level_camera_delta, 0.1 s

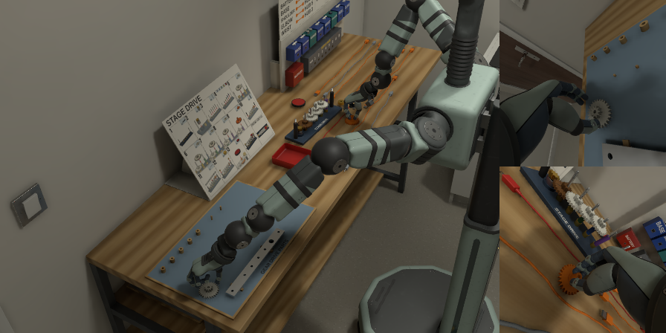R 309 1179 1783, 1 100 0, -84 1 55, 6, tips 13 28 104, 20 45 105, 5 46 105, -8 36 47. L -189 1156 991, 0 100 0, 100 0 5, 40, tips 12 -13 104, 20 -65 105, 5 -66 105, -9 -34 55. Base. Camera 1203, -4 62 79, 100 7 0

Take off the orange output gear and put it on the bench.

R500500500500500500494t500505498i499497498m500498499r500500500 L500500500500500500501t500500500i500500500m500500500r500500500 B500500500
